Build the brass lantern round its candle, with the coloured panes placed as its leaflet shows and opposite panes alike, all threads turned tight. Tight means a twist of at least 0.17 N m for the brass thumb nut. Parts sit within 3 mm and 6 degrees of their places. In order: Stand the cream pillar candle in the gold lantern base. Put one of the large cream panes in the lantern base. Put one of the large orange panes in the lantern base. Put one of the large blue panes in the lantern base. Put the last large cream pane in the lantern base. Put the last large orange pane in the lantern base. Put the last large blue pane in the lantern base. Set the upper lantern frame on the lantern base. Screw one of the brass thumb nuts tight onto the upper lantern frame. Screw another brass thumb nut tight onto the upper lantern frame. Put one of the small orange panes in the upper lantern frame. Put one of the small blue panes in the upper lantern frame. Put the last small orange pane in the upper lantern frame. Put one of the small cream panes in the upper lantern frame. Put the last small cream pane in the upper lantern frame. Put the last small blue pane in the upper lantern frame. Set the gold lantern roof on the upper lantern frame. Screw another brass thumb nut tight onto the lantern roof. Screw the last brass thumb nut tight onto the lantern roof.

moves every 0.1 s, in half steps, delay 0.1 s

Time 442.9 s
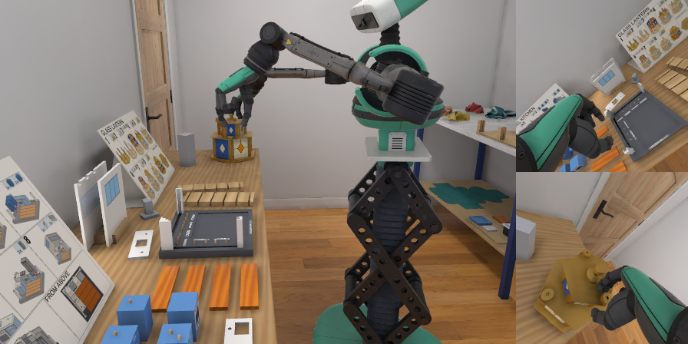C517 R486582719499600501436499577035t516524624i524569625m508579627r490540566l478540559e589535712 L490547500500600500600500494019t515477624i515430625m507456574r490460566l479461559e586530464

R483502560m499490498
R449498515m500498499
R441500469m500501500
R477500440
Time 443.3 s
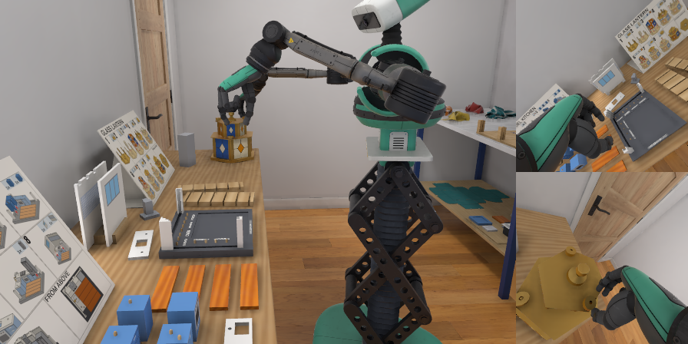C517 R486583729500600500437500578031t512523624i524570626m506568625r490540566l478540559e587536711 L491546501499600500600501494019t515477624i515430625m507456574r490460566l479461559e586530464

R518498439t510507500
R552500487e549492524
R558500533t500501500
R526502559m499490498
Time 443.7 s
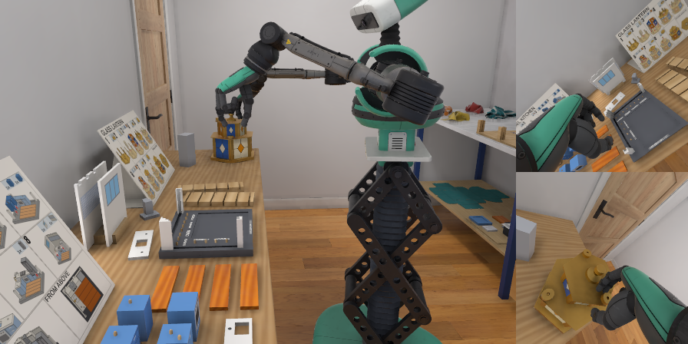C517 R486583719499600501436499577035t516524624i524570626m508578627r490540566l478540559e589536712 L490547500500600500600500494019t515477624i515430625m507456574r490460566l479461559e586530464

R483502557m499491498
R449498515m500498500
R442498474
R480500467m500502501
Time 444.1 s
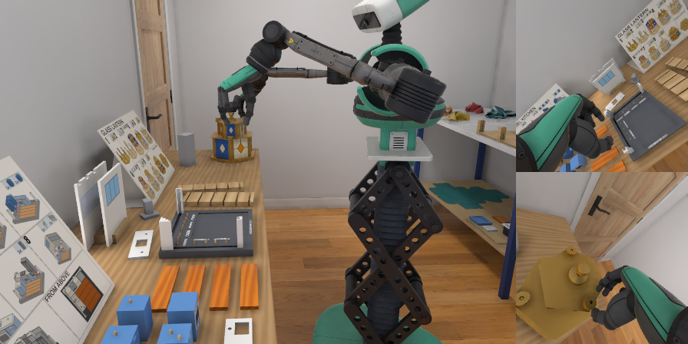C517 R486583729500600500437500578031t512523624i524570626m506568625r490540566l478540559e587536711 L491546501499600500600501494019t515477624i515430625m507456574r490460566l479461559e586530464

R518500479t510507500m500501500
R528502496t506507499
Rt502502500
R503498502t499500500
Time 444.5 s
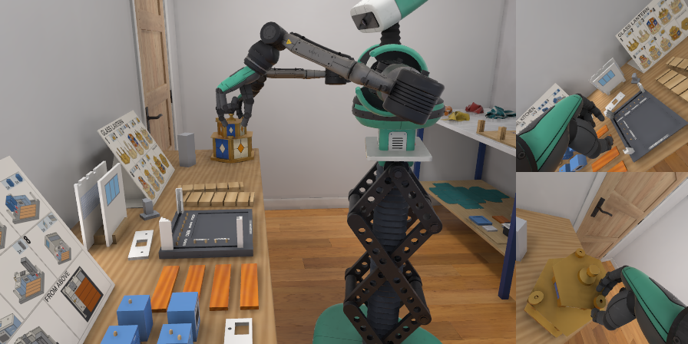C517 R486583724500600500437499578031t516524624i524570626m506570625r490540566l478540559e588536711 L490547500500600500600500494019t515477624i515430625m507456574r490460566l479461559e586530464

hold
hold
hold
R498500476
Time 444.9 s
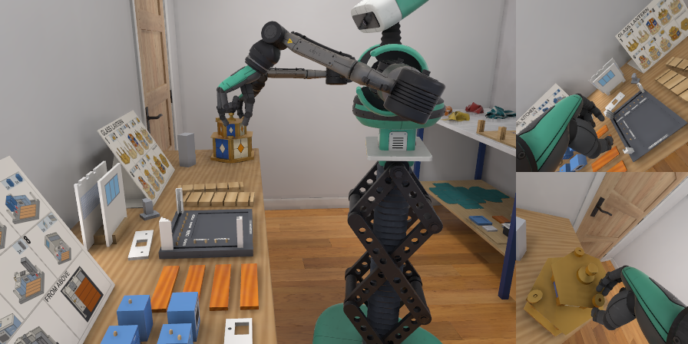C517 R486583724500600500437500578030t515524624i524570626m506570625r490540566l478540559e588536711 L491547501500600500600500494019t515477624i515430625m507456574r490460566l479461559e586530464

R503498460
R525498486
R542500527e543490520
R519502552m499489498
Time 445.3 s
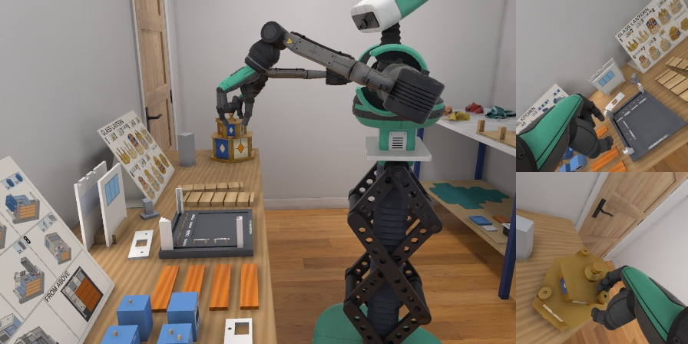C517 R487583720499600500437499578035t515524624i524570626m507579627r490540566l478540559e590536712 L490547501500600500600500494019t515477624i515430625m507456574r490460566l479461559e586530464

R483500557i498494499m499491498
R451498516m500498500
R444500471m500501500
R477502443
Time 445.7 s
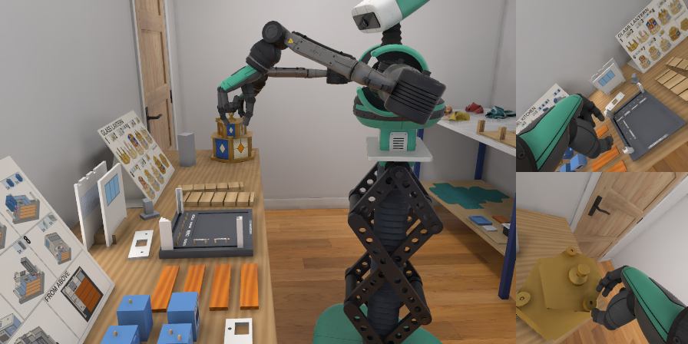C517 R486583728500600500437500578031t511522624i524570625m506567625r490540566l478540559e587535711 L491546501499600500600501494019t515477624i515430625m507456574r490460566l479461559e586530464

R520500440t510507500m500502500
R554502485
R557500530t501501500
R526502559m499490498
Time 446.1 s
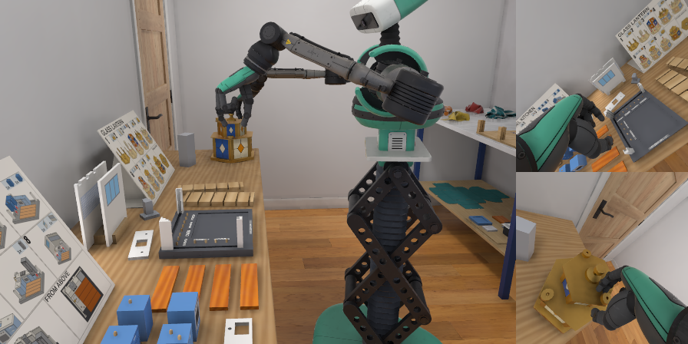C517 R486583719499600501436499577035t516524624i524569625m507578627r490540566l478540559e589536712 L490547500500600500600500494019t515477624i515430625m507456574r490460566l479461559e586530464

R485502561m499490498e474494491
R451500516m500498500
R441498469
R477500440
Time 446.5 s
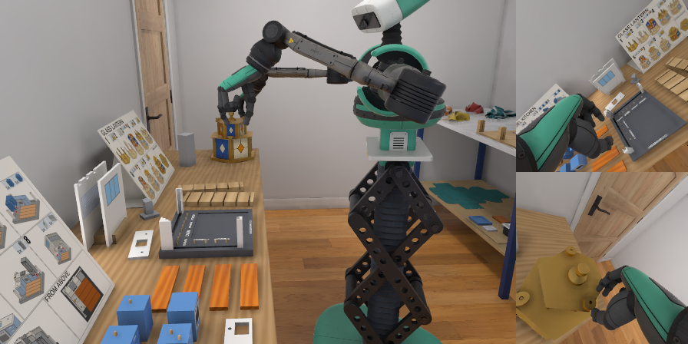C517 R486583729500600500437500578031t512522624i524570625m506568625r490540566l478540559e587535711 L491546501499600500600501494019t515477624i515430625m507456574r490460566l479461559e586530464

R518500439t510507500m500501500
R552500487
R559500531t500501500
R526502559m499491498
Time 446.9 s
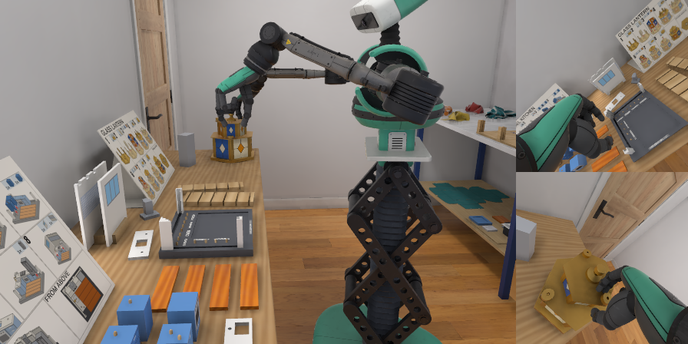C517 R486583719499600501436499577035t516524624i524569625m507578627r490540566l478540559e589536712 L490547500500600500600500494019t515477624i515430625m507456574r490460566l479461559e586530464

R483502560m499491498
R449498515m500498500
R443500470
R476500442m500501500e480498490
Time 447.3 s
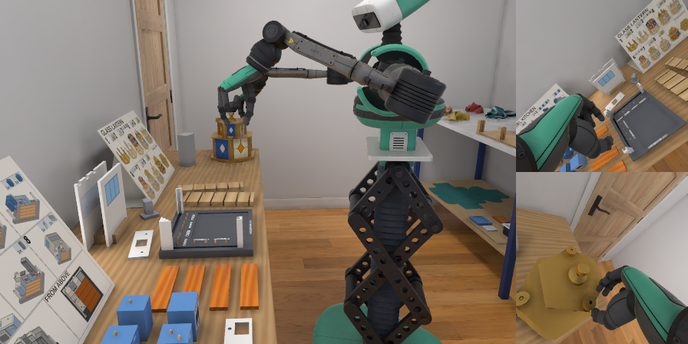C517 R486583729500600500437500578031t512523624i524570625m506568625r490540566l478540559e587536711 L491546501499600500600501494019t515477624i515430625m507456574r490460566l479461559e586530464

R520498440t510507500m500501500e522496511
R554500485e549494524
R559500531t501501500
R526502559m498490498
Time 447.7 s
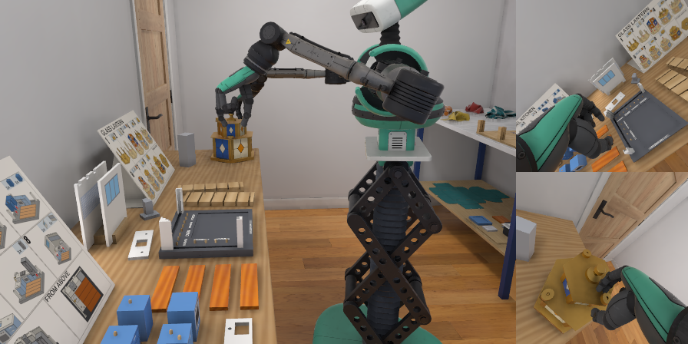C517 R486583719499600501436499577035t516524624i524569625m508579627r490540566l478540559e589535712 L490547500500600500600500494019t515477624i515430625m507456574r490460566l479461559e586530464

R483502560m499490498
R448500516m500498499
R443500470
R477500440m500502500
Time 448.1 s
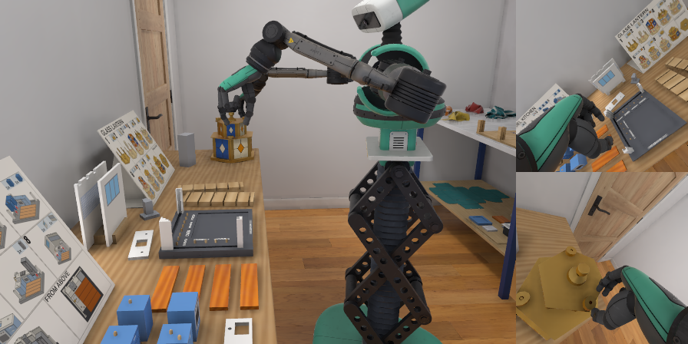C517 R486583729500600500437500578032t512522624i524570625m506568625r490540566l478540559e587536711 L491546501499600500600501494019t515477624i515430625m507456574r490460566l479461559e586530464

R517500440t510507500
R552502487t503503500
R559498531t500501500
R527502560t499500500m499490499e520490510
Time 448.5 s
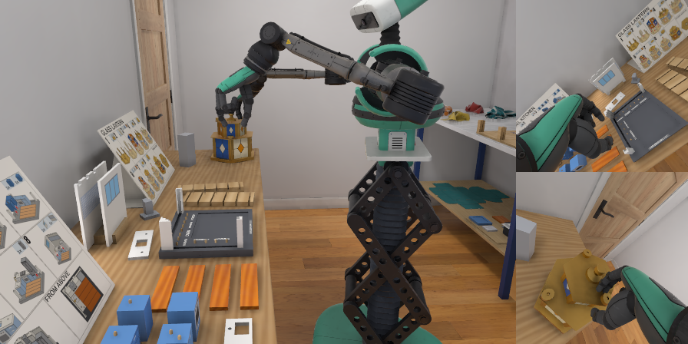C517 R486583719499600501436499577035t516524624i524569625m507578626r490540566l478540559e589536712 L490547500500600500600500494019t515477624i515430625m507456574r490460566l479461559e586530464

R483502560m499490498
R448498516m500497500
R441500469m500501500
R477500440
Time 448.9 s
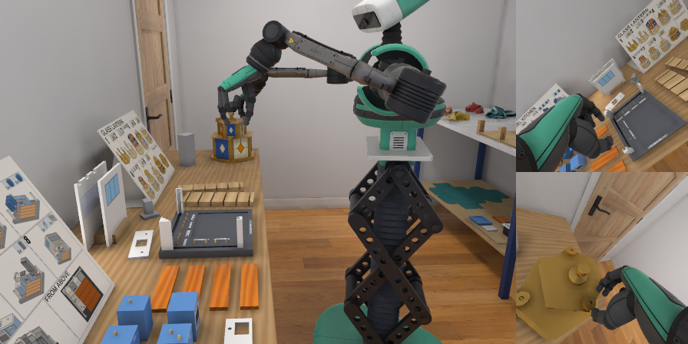C517 R486583729500600500437500578031t512523624i524570625m506568625r490540566l478540559e587535711 L491546501499600500600501494019t515477624i515430625m507456574r490460566l479461559e586530464

R518500439t510507500
R552500487
R558500533t501501500
R527502560m499490498
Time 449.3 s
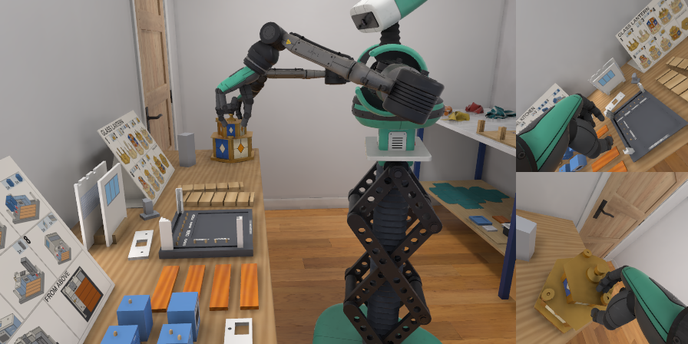C517 R486583719499600501436499577035t516524624i524569625m508579627r490540566l478540559e589536712 L490547500500600500600500494019t515477624i515430625m507456574r490460566l479461559e586530464

R489502559m499490498
R473500512t499500500m500498500
R480500470
R491500468m500502500
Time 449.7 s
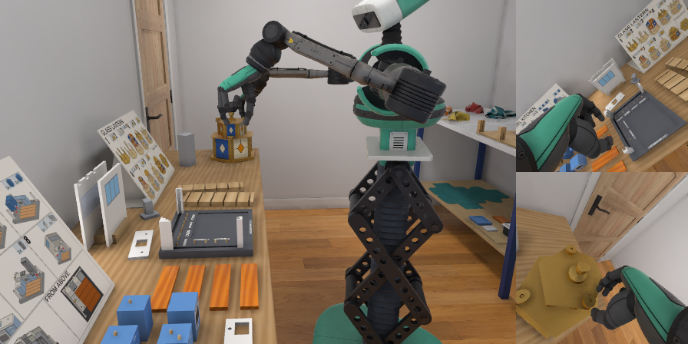C517 R488583728500600500437500578030t515524625i524570625m506568625r490540566l478540559e589536712 L491546501499600500600501494019t515477624i515430625m507456574r490460566l479461559e586530464

Rm500501500
R503500500
hold
hold
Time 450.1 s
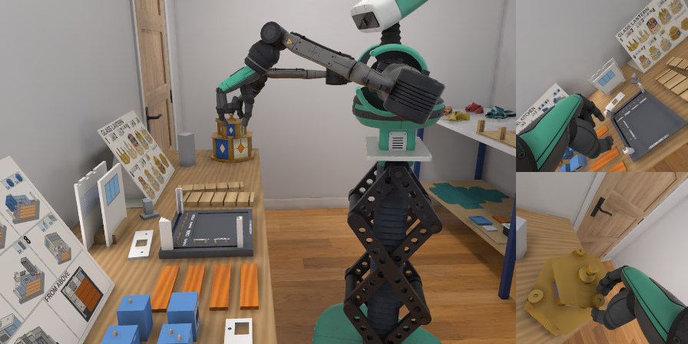C517 R486583724500600500437500578030t515524624i524569625m506570625r490540566l478540559e589536711 L490547501500600500600500494019t515477624i515430625m507456574r490460566l479461559e586530464

hold
R496500475e496492499
R500498457
R522496487
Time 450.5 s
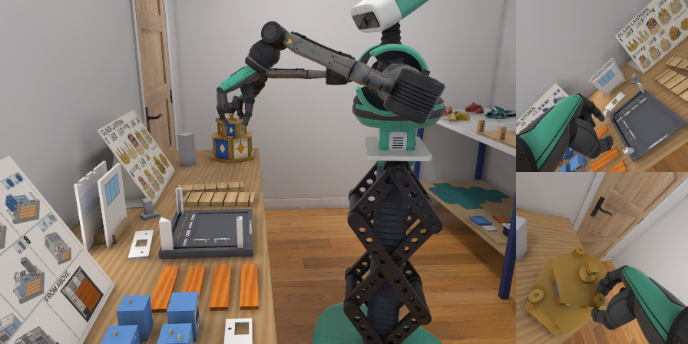C517 R486584722500600500437500578031t515524624i524569625m506570625r490540566l478540559e588536711 L491547501500600500600500494019t515477624i515430625m507456574r490460566l479461559e586530464

R542500527
R521502553m499489498
R483500557m499491498
R450498517m500498500
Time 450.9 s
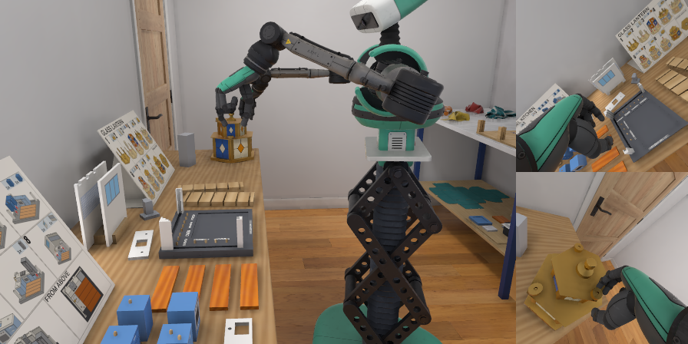C517 R490583725500600500437500577032t515524624i525572626m506571626r490540566l478540559e592535713 L490547501500600500600500494019t515477624i515430625m507456574r490460566l479461559e586530464

R444500471m500501500
R479500442t504502500
R518500439t511507500m500502500
R551500485t504504500
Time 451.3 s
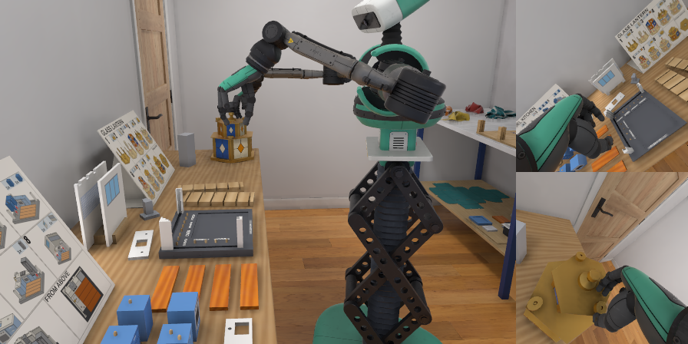C517 R483583722500600500437500577033t512521625i524569625m506569625r490540566l478540559e585536709 L491546501499600500600501494019t515477624i515430625m507456574r490460566l479461559e586530464

R559500531t501501500
R527502558t499500500m499491498
R484502558m499490498e474494491
R448498516m500498500
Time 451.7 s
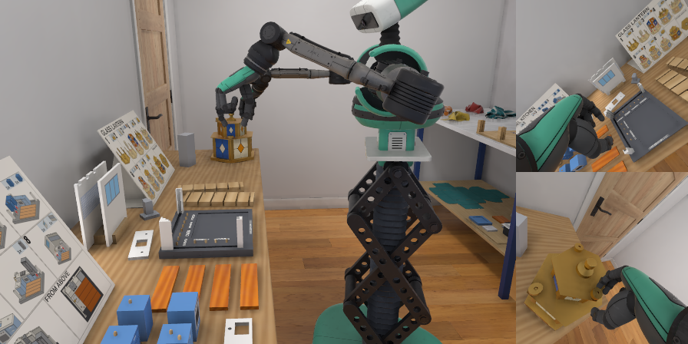C517 R490583725500600500437499577033t516524624i525573626m506571625r490540566l478540559e592536713 L490547501500600500600500494019t515477624i515430625m507456574r490460566l479461559e586530464

R442498471
R477500440
R518498439t511507500m500501500
R552500487t504504500
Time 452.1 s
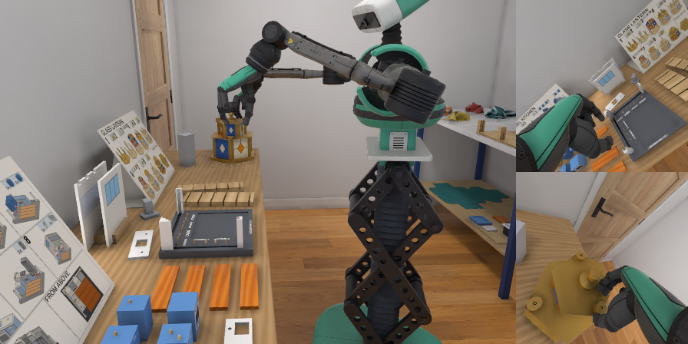C517 R483583722500600500437500577034t512521625i524569625m506569625r490540566l478540559e585536709 L491547501499600500600501494019t515477624i515430625m507456574r490460566l479461559e586530464

R559500531t501501500
R527502558t499500500m499491498
R487500558m499490498
R473498512m500498500
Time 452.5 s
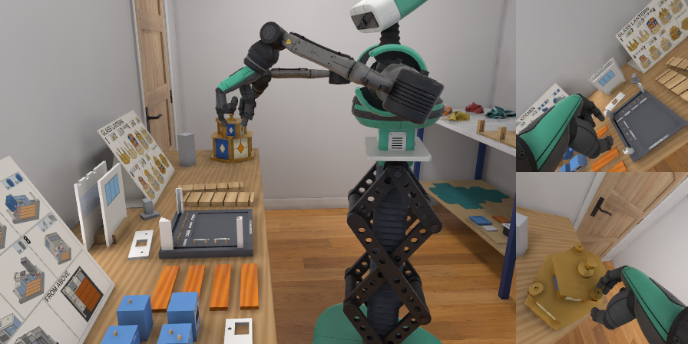C517 R490583725500600500437499577033t516524624i525573626m506571626r490540566l478540559e592535713 L490547501500600500600500494019t515477624i515430625m507456574r490460566l479461559e586530464

R480498470
R491490468m500502500
R500480487e497488500
R503474500
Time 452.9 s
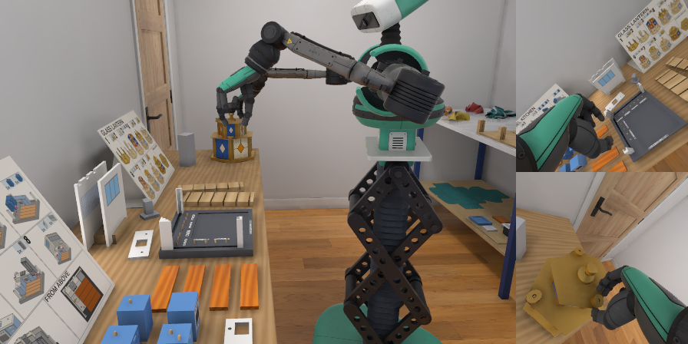C517 R486583724500600500437500578030t515524624i524569625m506569625r490540566l478540559e588536711 L490547501500600500600500494019t515477624i515430625m507456574r490460566l479461559e586530464

R503474502
R500484503
hold
R498500499
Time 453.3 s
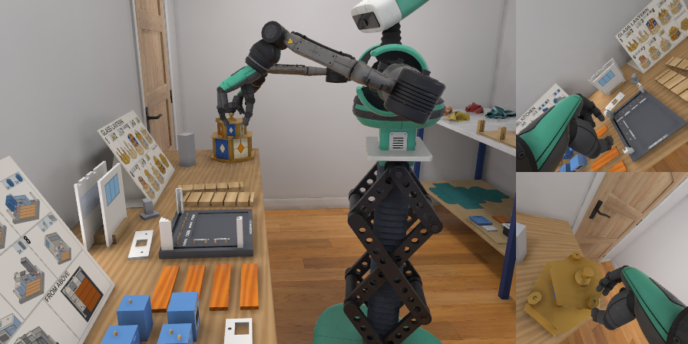C517 R487578724500600500437500578031t515524624i524569625m506570625r490540566l478540559e588534712 L491546501499600500600501494019t515477624i515430625m507456574r490460566l479461559e586530464

hold
Ri500501500
Rt500496501i500506502m500496498
Rt499485502i497517502m499483487
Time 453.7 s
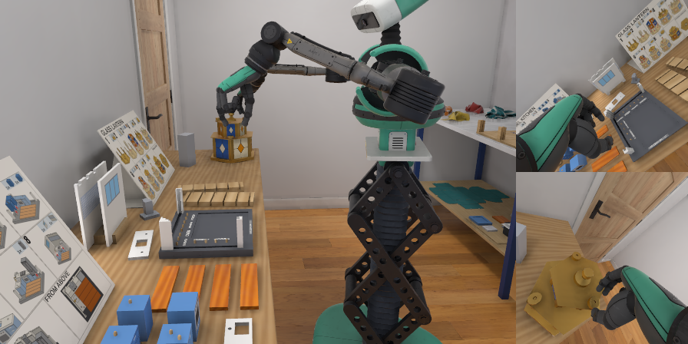C517 R486578724500600500437500578031t515524624i524569625m506570625r490540566l478540559e588534711 L491547501500600500600500494019t515477624i515430625m507456574r490460566l479461559e586530464

Rt500474501i497528501m499474467
Rt501470498i493528497m500480461
Rt501477497i494519496m501492469
Ri495508497m501499481
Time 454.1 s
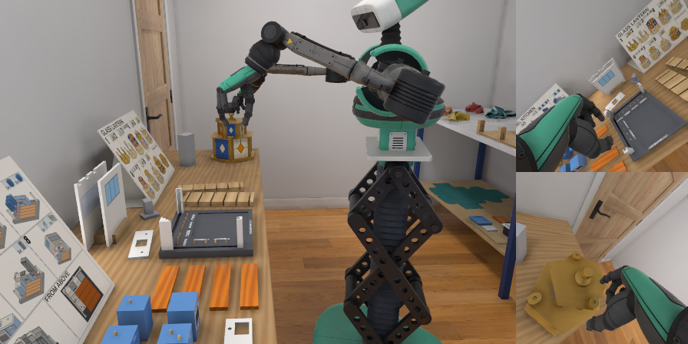C517 R486578724500600500437500578056t515500626i520598627m505545594r490540566l478540559e588534711 L491547501500600500600500494019t515477624i515430625m507456574r490460566l479461559e586530464

hold
Rm500499495
hold
Rm500500499
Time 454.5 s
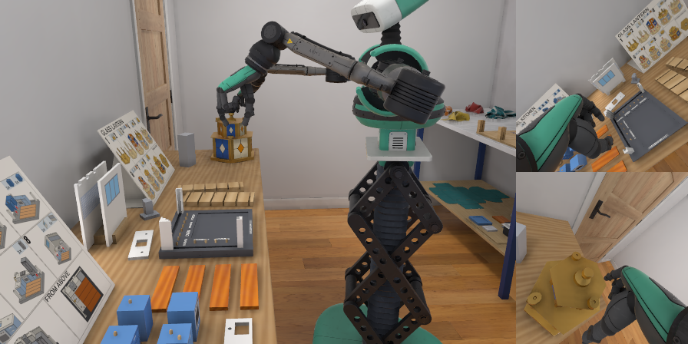C517 R486578724500600500437500578072t516488623i515606624m506544575r490540566l478540559e588534711 L491547501500600500600500494019t515477624i515430625m507456574r490460566l479461559e586530464

Rt500511502i500496502
R500502500t500516502i500490502
R500504500t500516501i500489501
R500504500t500512500i500490500
R500504500t500511500
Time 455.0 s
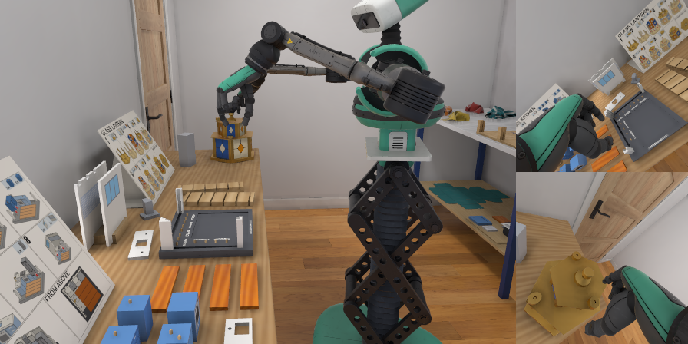C517 R486578724500600500437500578053t516502625i515596627m506544574r490540566l478540559e588534711 L491547501500600500600500494019t515477624i515430625m507456574r490460566l479461559e586530464

R500504500t500513500i500492499
R500504500t500514500i500489500
R500504500t500511500i500488500
R500504500t500508500i500488500
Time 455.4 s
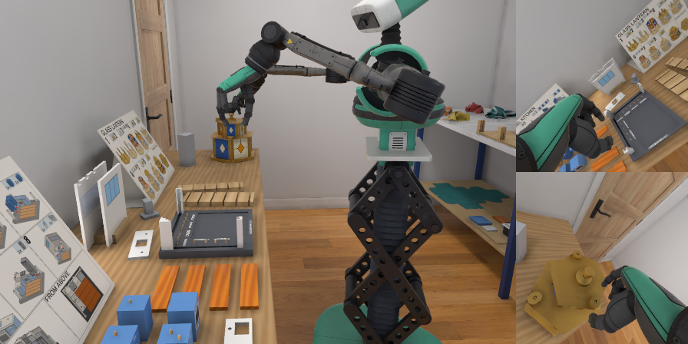C517 R486579724500600500437500578033t516517625i515585625m506544574r490540566l478540559e588534711 L491547501500600500600500494019t515477624i515430625m507456574r490460566l479461559e586530464

R500504500t500501500i500488500
R500504500t500501500i500495500
R502504501t500501500i500496500
R502504501t500505499i500496499
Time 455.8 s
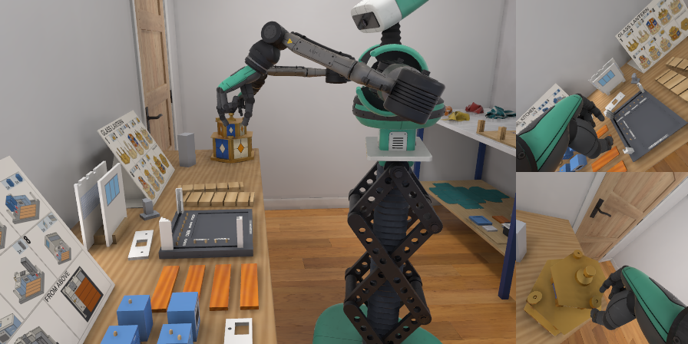C517 R486580724500600500437500578020t516523625i515571626m506544574r490540566l478540559e588535711 L491547501500600500600500494019t515477624i515430625m507456574r490460566l479461559e586530464

R500504500t500501500i500498500
R500504500500492500500t500504499i500496499
R500504500500478500500t499499500i499500500
R502504501500466500500
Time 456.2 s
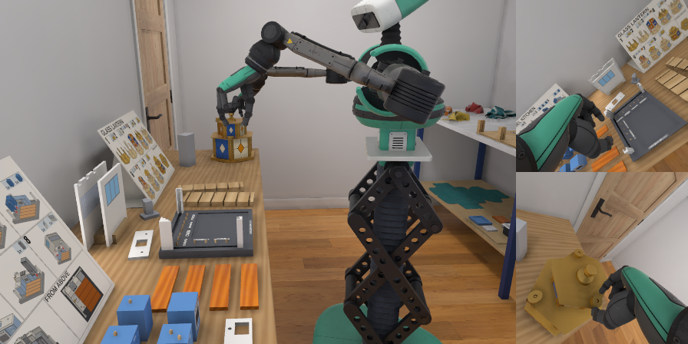C517 R486582724500600500435500576016t516525624i516569625m506544574r490540566l478540559e589535712 L491547501500600500600500494019t515477624i515430625m507456574r490460566l479461559e586530464

R502504501500462500500
R502504501500462500500
R500504503500462500500
R500504503500462500500
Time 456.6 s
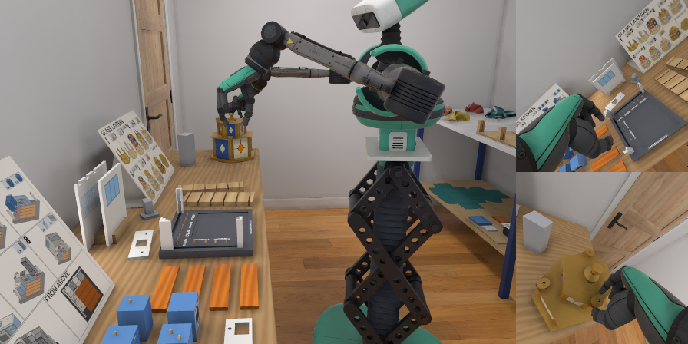C517 R486583724500600500417500556016t515525624i515569625m506544574r490540566l478540559e593535713 L491547501500600500600500494019t515477624i515430625m507456574r490460566l479461559e586530464

R500504500499462502500
R500502500499470502500
R500500503500484500500
R502500501500496500500
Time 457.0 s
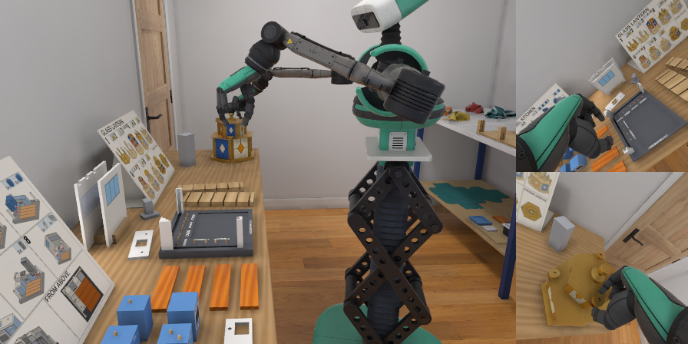C517 R486583724500600500405500532016t515525624i515569625m506544574r490540566l478540559e595536714 L491547501500600500600500494019t515477624i515430625m507456574r490460566l479461559e586530464

hold
hold
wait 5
R500500497t500504500i500497500
R498500496500498500500i500496500
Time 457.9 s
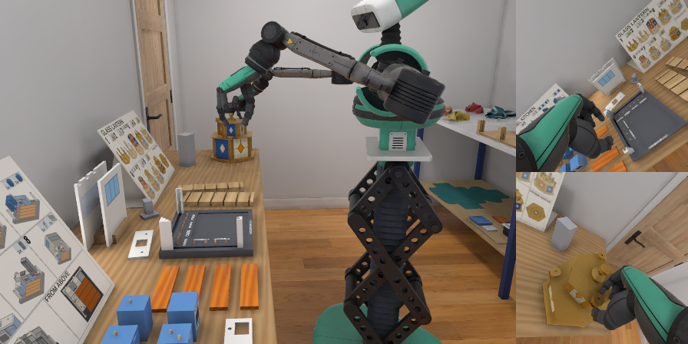C517 R487584725500600500405500531016t515525624i515569625m506544574r490540566l478540559e595536714 L491547501500600500600500494019t515477624i515430625m507456574r490460566l479461559e586530464

Rt500504500i500496500
Rt500504500i500496500
Rt500501500i500496500
Rt500499500i500495500
Rt501506498i501494498
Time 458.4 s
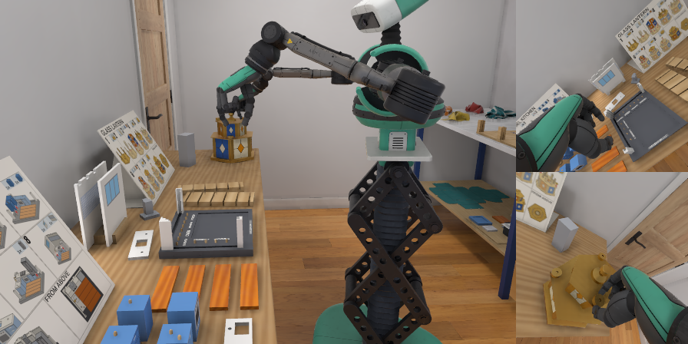C517 R486584724500600500405500530011t515528624i515565626m506544574r490540566l478540559e595536714 L491547501500600500600500494019t515477624i515430625m507456574r490460566l479461559e586530464

Rt502519494i503483494m500500497r500501498l501500498
Rt503530488i505473488r500500497
Rt503531487i505472487m500500497l501500497
Ri505471487m500500497r500500497
Rt503530488m500500497r500500497l500500498
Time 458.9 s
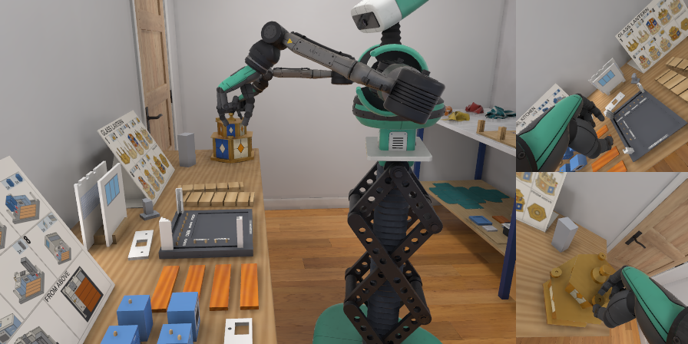C517 R486584724500600500405500530007t515531623i516563625m506544571r490540563l479540557e595536714 L491547501500600500600500494019t515477624i515430625m507456574r490460566l479461559e586530464

Rm500500497l500500498
Rm500500497r500500497l500500498
R501498498500508500500
R501498498500520500500m500500497r500501497l500501498
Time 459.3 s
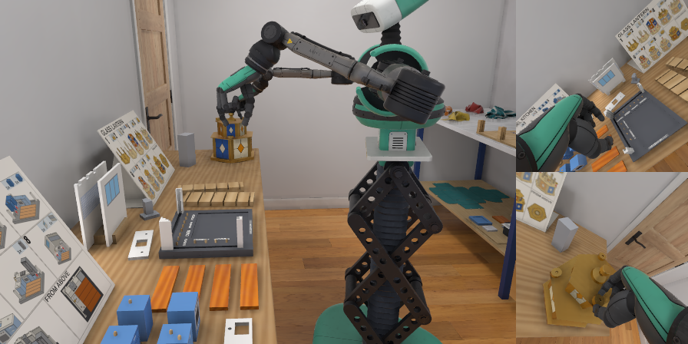C517 R486584724500600500405500531007t515531624i516563625m506544567r490540560l479540554e595536714 L491547501500600500600500494019t515477624i515430625m507456574r490460566l479461559e586530464

R500498500500530500500e498492499
R500498500500532500500t505530488m500500497r500501498l500501498
R500498500500532500500
R500500500500534500500
